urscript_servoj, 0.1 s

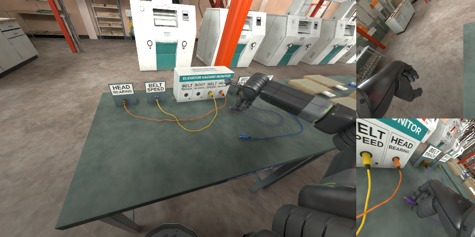R joints 126 83 -116 98 56 -78 76, 488 -574 28, 4 -2 -100, 55 -83 4, 9, tips 15 34 124, 21 59 126, 4 56 125, -13 53 122, -28 53 109. L joints 142 58 -103 115 83 -98 84, 469 291 199, 1 -3 -100, -84 -55 1, 26, tips 15 -26 124, 21 -68 125, 4 -67 125, -12 -68 121, -28 -70 109. Torso joints 186. Base. Head -24 34. Camera 152 -38 414, 65 -34 -68, -41 -91 6
servoj([2.2017, 1.4453, -2.0263, 1.7123, 0.9741, -1.3545, 1.3197]) # right
rq_move(232) # right
set_thumb([0.015, 0.034, 0.124]) # right
set_index([0.021, 0.059, 0.126]) # right
set_middle([0.004, 0.056, 0.125]) # right
set_ring([-0.013, 0.053, 0.122]) # right
set_little([-0.028, 0.053, 0.109]) # right
servoj([2.4732, 1.0160, -1.8005, 2.0050, 1.4492, -1.7173, 1.4679]) # left
rq_move(185) # left
set_thumb([0.015, -0.026, 0.124]) # left
set_index([0.021, -0.068, 0.125]) # left
set_middle([0.004, -0.067, 0.125]) # left
set_ring([-0.012, -0.068, 0.121]) # left
set_little([-0.028, -0.070, 0.109]) # left
set_torso([0.186])
set_base([0.000, 0.000, 0.0000])
set_head([-0.4260, 0.6009])

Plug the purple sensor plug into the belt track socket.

servoj([2.2219, 1.3626, -1.9924, 1.7023, 1.0457, -1.4777, 1.4217]) # right
rq_move(255) # right
set_thumb([0.017, 0.055, 0.116]) # right
set_index([0.020, 0.044, 0.120]) # right
set_middle([0.005, 0.049, 0.122]) # right
set_ring([-0.013, 0.051, 0.122]) # right
set_little([-0.027, 0.054, 0.109]) # right
servoj([2.4717, 1.0164, -1.8015, 2.0051, 1.4481, -1.7159, 1.4680]) # left
set_middle([0.004, -0.068, 0.125]) # left
set_little([-0.027, -0.070, 0.109]) # left
set_base([0.000, 0.000, -0.0001])
